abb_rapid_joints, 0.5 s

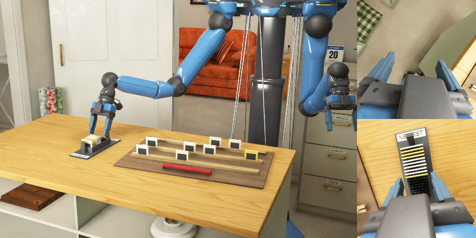R joints 45 33 74 15 -85 -36, 561 -612 66, 43 -6 -90, -13 -99 0, 62. L joints 21 -5 142 0 -109 0, 411 343 147, 45 17 -88, 36 -93 0, 94. Torso joints 698. Base. Camera 1997 205 629, -91 -30 -30, -31 95 1
T_ROB_R: MoveAbsJ [44.9,32.9,73.6,15.5,-85.4,-35.9], vmax, fine, tool0;
T_ROB_R: g_MoveTo 62.2;
T_ROB_L: MoveAbsJ [21.3,-4.6,142.5,0.2,-109.4,-0.2], vmax, fine, tool0;
T_ROB_L: g_MoveTo 94.0;
Set_torso [698.2];
Set_base [0.0,0.0,0.0];

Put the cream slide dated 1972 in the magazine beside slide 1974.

T_ROB_R: MoveAbsJ [37.6,26.6,88.8,13.0,-92.5,-28.0], vmax, fine, tool0;
Set_base [0.2,-0.1,0.0];
